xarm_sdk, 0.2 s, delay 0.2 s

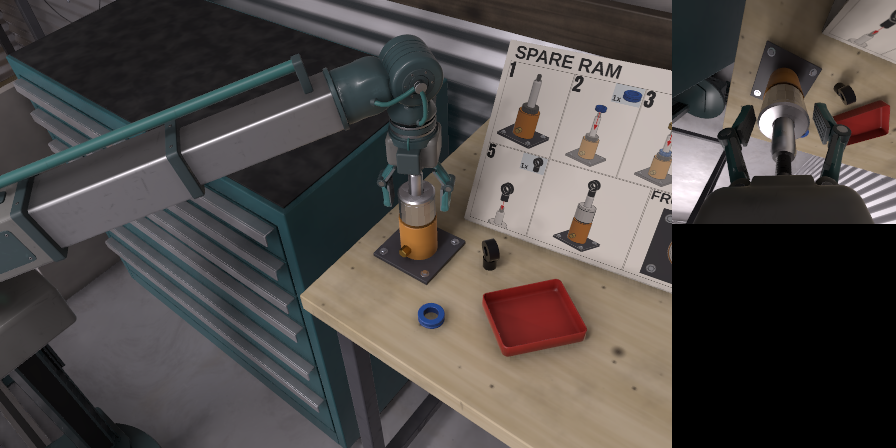R 529 662 995, 0 0 -100, 90 44 0, 74. Base. Camera 960 117 1646, -54 47 -70, 74 66 -13
arm.set_servo_cartesian([529.0, 662.1, 995.3, 180.0, 0.1, 116.3])
arm.set_gripper_position(653)
base.move(0.0, 0.0, 0.0)

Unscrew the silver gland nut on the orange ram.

arm.set_servo_cartesian([529.0, 662.1, 995.3, 180.0, 0.1, 114.8])
arm.set_gripper_position(300)
